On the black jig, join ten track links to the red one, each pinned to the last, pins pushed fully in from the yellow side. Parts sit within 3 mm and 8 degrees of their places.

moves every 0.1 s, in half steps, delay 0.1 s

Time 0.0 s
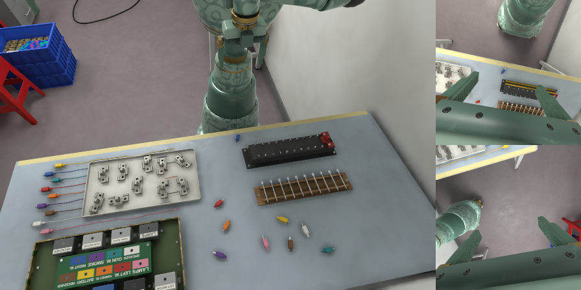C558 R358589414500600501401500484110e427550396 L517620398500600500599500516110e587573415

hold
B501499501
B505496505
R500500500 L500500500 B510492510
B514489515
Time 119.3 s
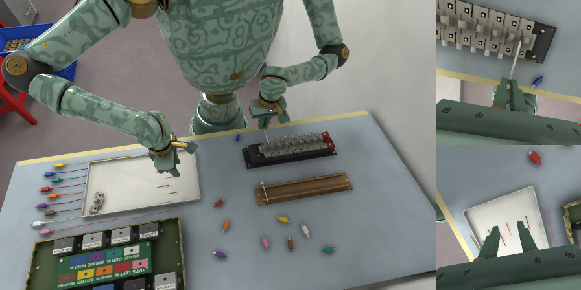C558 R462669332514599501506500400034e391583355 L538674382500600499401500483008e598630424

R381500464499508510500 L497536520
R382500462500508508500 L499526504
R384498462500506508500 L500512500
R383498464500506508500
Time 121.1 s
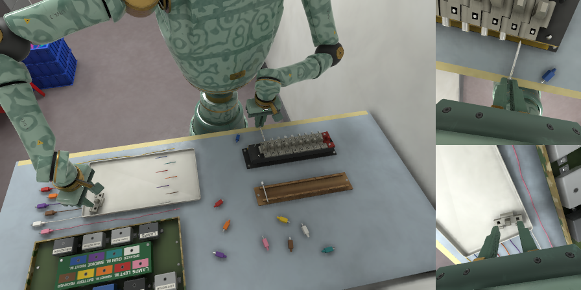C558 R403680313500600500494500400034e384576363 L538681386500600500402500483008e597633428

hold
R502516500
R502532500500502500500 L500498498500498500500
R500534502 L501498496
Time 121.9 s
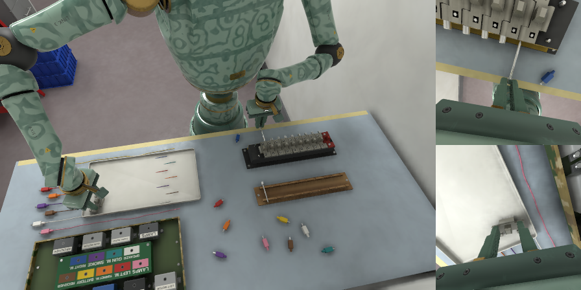C558 R404687313500600500493500400034e386580361 L538681385500600500402500482008e597632427

hold
hold
R502500500500500500466 L502498484
L506498468
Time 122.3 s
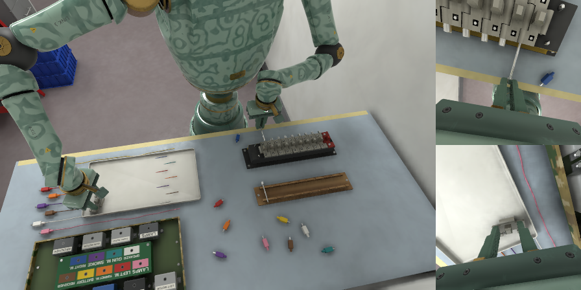C558 R404687313500600500493500400033e386580361 L538681384500600500402500482008e596632426

L506498460
L507498458
L508498459
L507500463
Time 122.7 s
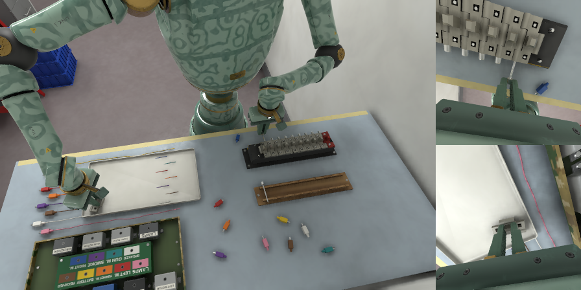C558 R404687313500600500493500400011e386580361 L540681375500600500402500482008e595630421

L505500470
L503498482
L501498494
hold
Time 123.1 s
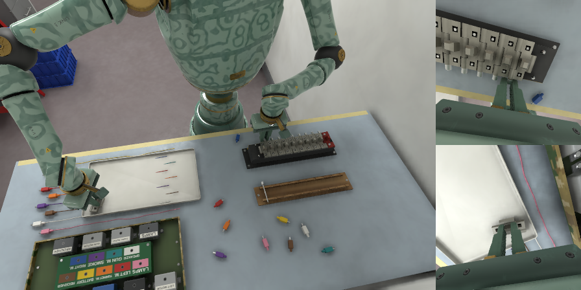C558 R404687313500600500493500400011e386580361 L541681369500600500402500482008e594629418

hold
hold
R500476500 L500500500500500500510
R501450502500498500500 L500500500500500500509
R507422504500486500500
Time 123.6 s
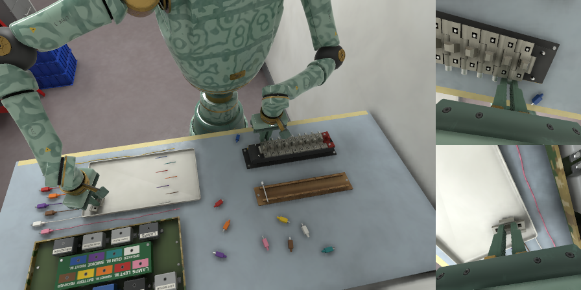C558 R404685313500600500493500400011e386579362 L541681369500600500402500482009e594629418

R521406507500470500500
R547428516502444500500
R570462524502418500500 L500496502
R580484527502404500500 L500476502e504498499
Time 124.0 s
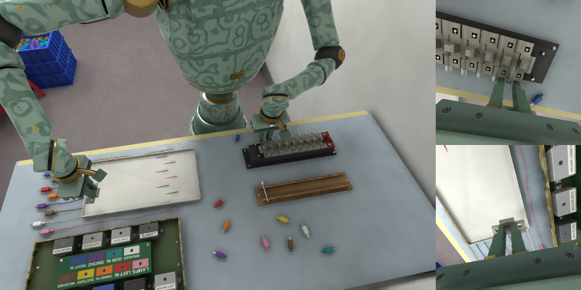C558 R411668316500600500526500403011e382570366 L541681369500600500402500482017e594629418

R580496527502404500500 L499456496
R582500527502404500500 L495454464
R580500527500404500500 L490460425
R580500527500404498500 L486476393
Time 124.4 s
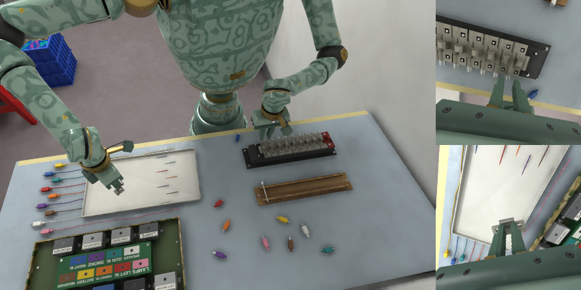C558 R427666321499600500579501438011e384572364 L540674366500600500402500482017e594627414

R579502529502404499500 L486494379500500502500
R580500527502404500500e525528467 L484510376
R582500527502404500500 L486528387498502500500
R582498527502404500500 L491554423
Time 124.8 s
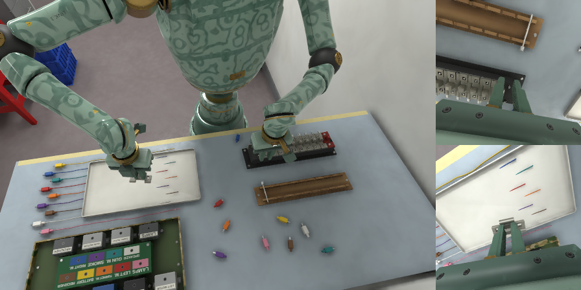C558 R446666328500600500599500517011e389580357 L537673338500600501402500482017e575618396

R581500531502404500500 L497572462
R581498529500404498500 L501564488
R581498529500404498500 L500544498
R580498527500404500500 L500524500
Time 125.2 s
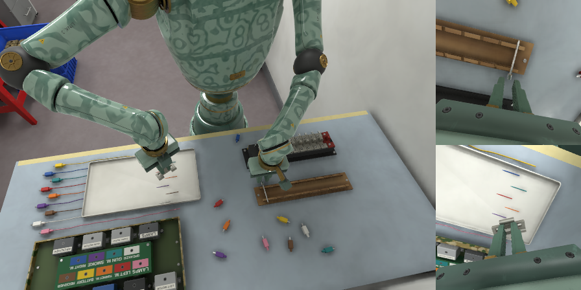C558 R464666334500600500562500579011e398587349 L536686330500600501402500483017e567617394

R580500527502406500500
R585500530502412500500
R587498531500424500500
R574498525500450500500
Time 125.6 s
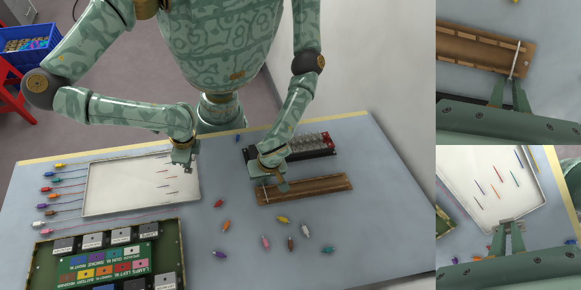C558 R482667341500600500498500600011e414593339 L536688330500600500401500483017e567617394

R553498520500476500500
R526498511
hold
hold
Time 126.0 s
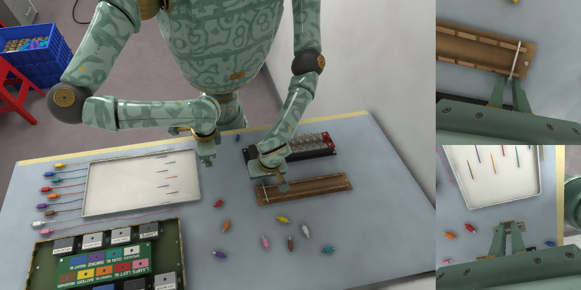C558 R491666344500600500480500598011e421595336 L536688330500600500401500483017e567617394

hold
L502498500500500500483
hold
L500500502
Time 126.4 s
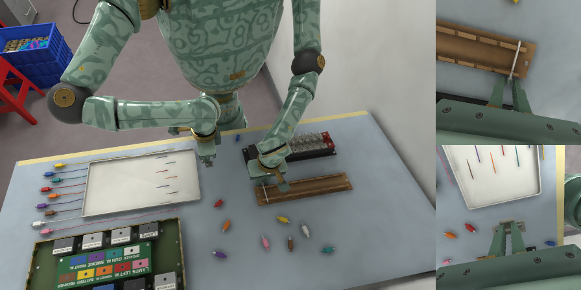C558 R491666344500600500481500598011e421595336 L536688330500600500401500483008e567617394

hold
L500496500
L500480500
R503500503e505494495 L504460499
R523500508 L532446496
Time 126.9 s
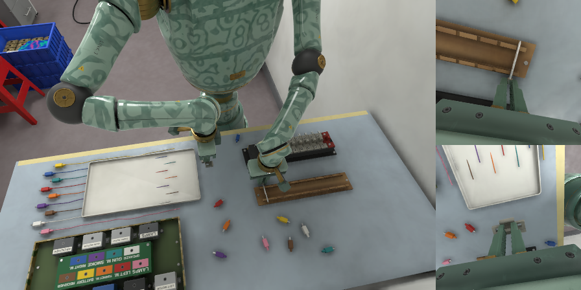C558 R491666344500600500481500598011e421594335 L536685330500600500401500483008e569617394

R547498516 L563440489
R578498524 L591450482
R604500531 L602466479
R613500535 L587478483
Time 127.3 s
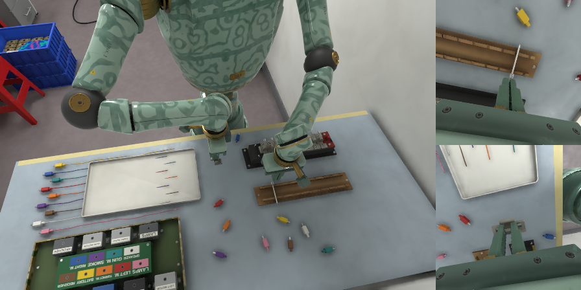C558 R504667348500600500481500598011e438598332 L551674327500600500402500483000e580613394

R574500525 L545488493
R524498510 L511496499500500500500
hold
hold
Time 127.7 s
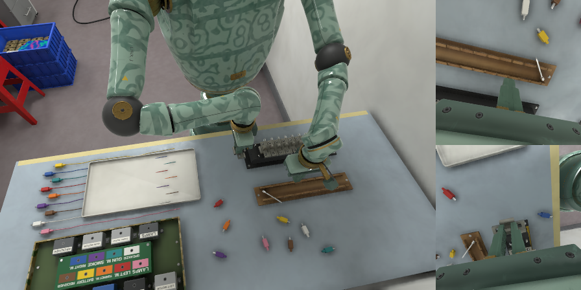C558 R517667352500600500481500598011e448600331 L560672325500600500401500483000e583612394

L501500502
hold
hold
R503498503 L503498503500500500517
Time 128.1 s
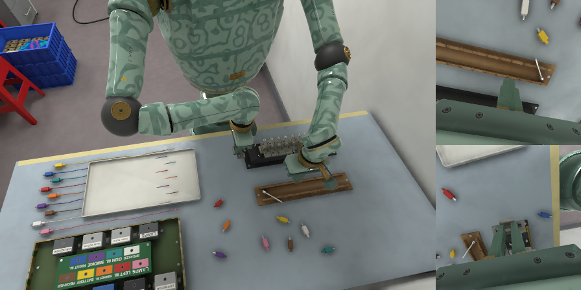C558 R517667352500600500481500598011e448600331 L560672325500600500402500483000e583612394

R523498508 L525498508
R546500514 L552500515
R571504522 L581500523
R582510527e587500508 L596500527
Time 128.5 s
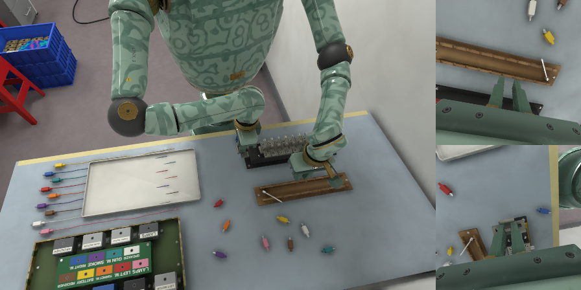C558 R523667354500600500481500598011e458602332 L568672327500600500402500483017e591613398

R563520520e567500511 L585500524
R534526511499498498500 L560498517
R509518504 L529498509
R500506500
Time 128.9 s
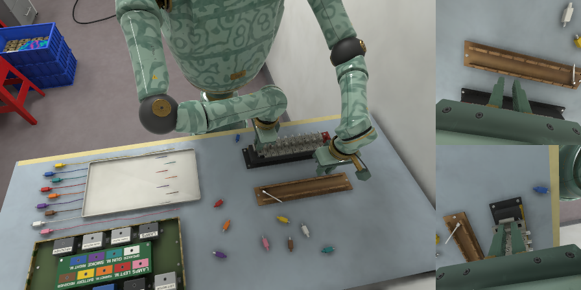C558 R535672358500600500480500598011e467603334 L584672332500600500402500483017e598613403

hold
hold
hold
hold
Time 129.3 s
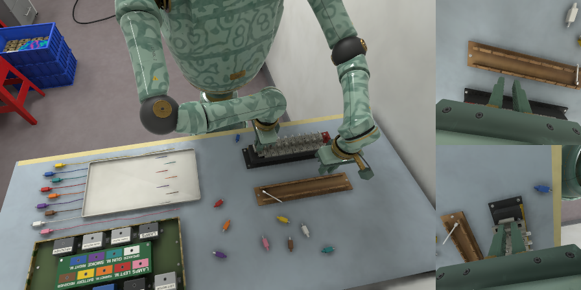C558 R535672358501600500480500598011e467603334 L584672332500600500402500483017e598613403

hold
L500498500
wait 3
R498506501
R495514503
R495518503
R498516501
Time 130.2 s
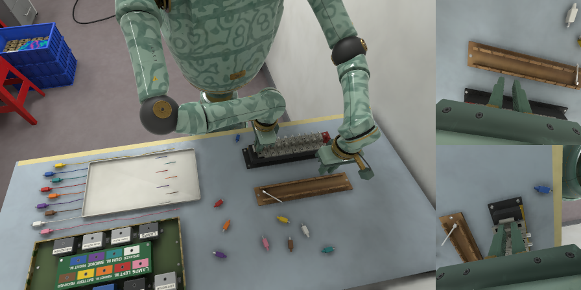C558 R534674358501600500480500598011e467604335 L584672332500600500402500483017e598613403

R500512500 L500498500
R500510500
R500506500
hold
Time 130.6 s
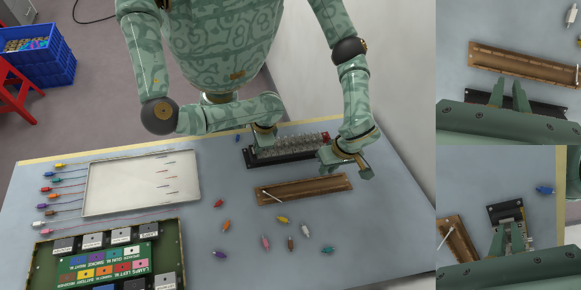C558 R534677358501600500480500598011e467605336 L584671332500600500402500483017e598613403

hold
R500498500
hold
L500498502
hold
R500500500500500500523
hold
